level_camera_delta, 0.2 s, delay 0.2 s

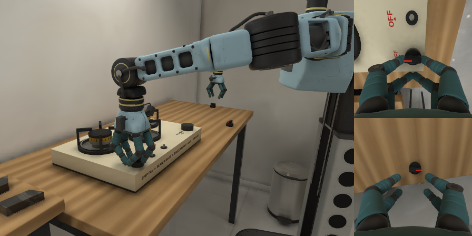R 257 288 1537, 0 100 1, -80 0 59, 47, tips 18 -32 131, 19 32 131, -19 31 131, -19 -32 131. L -104 280 576, 0 100 1, 87 0 -49, 25, tips 19 21 130, 19 -21 131, -19 -5 126, -19 5 126. Base. Camera 361, 1 28 96, 100 -3 0

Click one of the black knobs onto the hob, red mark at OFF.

R496544503499499501494t500503500i500498500m500498500r500502500 L500499501500500500516t500510500i500490500m500487502r500513502 B500500500
